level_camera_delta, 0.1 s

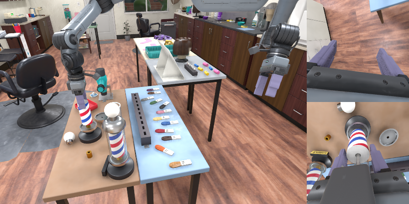R -340 440 769, 0 100 0, -19 1 98, 55. L 395 319 610, -28 88 -37, 14 42 89, 94. Camera 641, -1 50 87, 100 2 0

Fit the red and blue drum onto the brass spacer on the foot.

R500500500500500500507 L500500500500500500500
